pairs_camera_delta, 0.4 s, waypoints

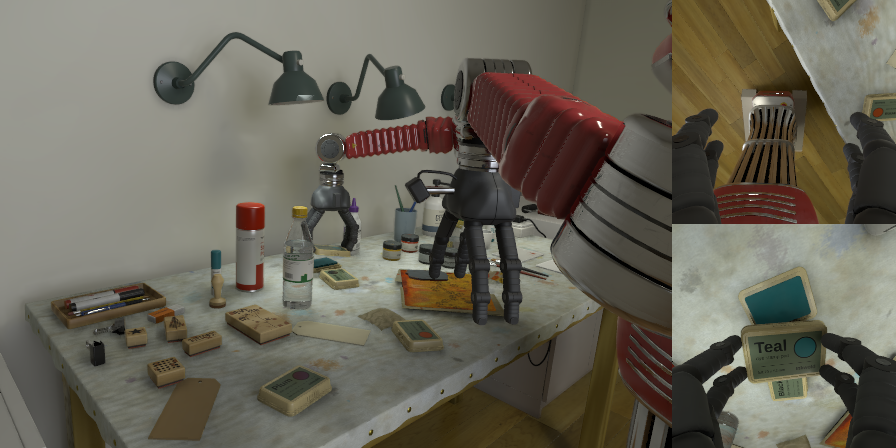R -16 51 1228, -3 98 21, 95 -3 32, 79, tips 18 -49 147, 18 45 147, -18 46 147, -18 -48 147. L 165 80 617, -4 97 23, -15 -23 96, 126, tips 18 74 147, 18 -74 147, -18 -74 147, -18 74 147. Camera 401, 5 -97 -23

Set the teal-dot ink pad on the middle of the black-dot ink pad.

R: position x=+5 y=-4 z=-14 rotation rx=-1.2 ry=+17.1 rz=+2.6 grip=-15 thumb thumb_x=+0 thumb_y=+5 thumb_z=+0 index index_x=+0 index_y=-13 index_z=-1 middle middle_x=+0 middle_y=-14 middle_z=-1 ring ring_x=+0 ring_y=+16 ring_z=-1 | L: position x=+0 y=+0 z=+0 rotation rx=+0.0 ry=+0.0 rz=+0.1
